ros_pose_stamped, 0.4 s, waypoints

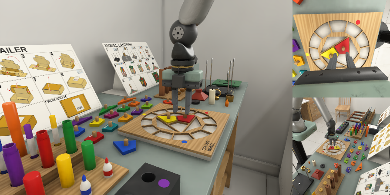R 471 -21 838, 0 0 -100, -100 -5 0, 28. Base. Camera 284 486 1040, 50 -81 -29, -85 -52 -3
pose: {position: {x: 0.4714, y: -0.0215, z: 0.8377}, orientation: {x: -0.726, y: 0.688, z: -0.001, w: 0.001}}
gripper: {position: 0.0277}
base: {forward: 0.0000, left: 0.0000, turn_left: 0.000}

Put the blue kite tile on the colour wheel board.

pose: {position: {x: 0.5306, y: 0.1240, z: 0.8423}, orientation: {x: -0.831, y: 0.556, z: -0.001, w: -0.001}}
base: {forward: -0.0001, left: -0.0001, turn_left: 0.000}
